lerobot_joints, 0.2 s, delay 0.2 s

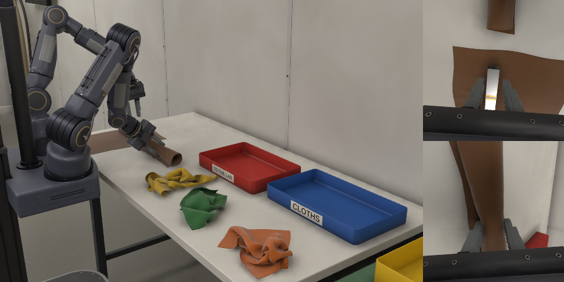R joints -29 49 2 129 -128 49 58, 449 -40 839, 71 0 -70, 70 1 71, 34. L joints -3 25 8 107 -32 50 -60, 454 178 922, 10 0 -100, -100 0 -10, 30. Torso joints 482. Base. Camera -380 -1702 1504, 51 79 -33, 84 -55 -2
{"right_j1.pos": -29.0, "right_j2.pos": 49.0, "right_j3.pos": 2.4, "right_j4.pos": 128.7, "right_j5.pos": -128.1, "right_j6.pos": 48.6, "right_j7.pos": 58.3, "right_grip.pos": 31, "left_j1.pos": -3.1, "left_j2.pos": 25.3, "left_j3.pos": 7.8, "left_j4.pos": 107.0, "left_j5.pos": -32.0, "left_j6.pos": 50.3, "left_j7.pos": -59.6, "left_grip.pos": 27, "t1.pos": 482.4, "forward.pos": 0.0, "left.pos": 0.0, "turn_left.pos": 0.0}

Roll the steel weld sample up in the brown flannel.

{"right_j1.pos": -30.3, "right_j2.pos": 60.4, "right_j3.pos": 1.8, "right_j4.pos": 131.7, "right_j5.pos": -140.6, "right_j6.pos": 71.9, "right_j7.pos": 74.2, "right_grip.pos": 26, "left_j1.pos": -3.1, "left_j2.pos": 25.3, "left_j3.pos": 7.8, "left_j4.pos": 107.0, "left_j5.pos": -32.0, "left_j6.pos": 50.2, "left_j7.pos": -59.6, "left_grip.pos": 28, "t1.pos": 482.6, "forward.pos": -0.1, "left.pos": 0.0, "turn_left.pos": 0.0}
